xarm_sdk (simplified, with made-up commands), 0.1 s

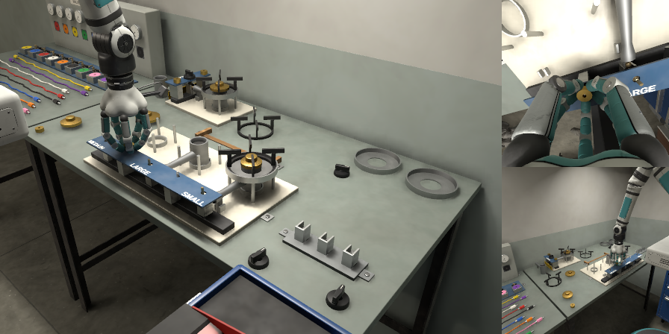R 434 37 88, 0 0 -100, -95 -30 0, 23, tips 0 -19 147, 16 -6 146, 12 15 147, -12 17 147, -20 -6 148. Base. Camera -88 -809 589, 65 56 -51, 66 -75 0
arm.set_servo_cartesian([434.1, 37.3, 87.6, 180.0, 0.2, -72.6])
arm.set_gripper_position(124)
arm.move_thumb(0.0, -18.8, 146.9)
arm.move_index(16.0, -6.0, 146.4)
arm.move_middle(11.9, 14.6, 147.4)
arm.move_ring(-11.6, 17.4, 147.3)
arm.move_little(-19.9, -6.2, 147.6)
base.move(0.0, 0.0, 0.0)

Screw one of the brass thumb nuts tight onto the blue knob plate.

arm.set_servo_cartesian([433.6, 38.3, 87.7, 180.0, 0.2, -72.4])
arm.set_gripper_position(140)
arm.move_thumb(0.0, -22.4, 146.4)
arm.move_index(20.0, -6.5, 145.9)
arm.move_middle(13.4, 17.6, 146.4)
arm.move_ring(-14.1, 18.9, 146.3)
arm.move_little(-21.9, -7.7, 146.6)
base.move(0.1, 0.0, 0.0)
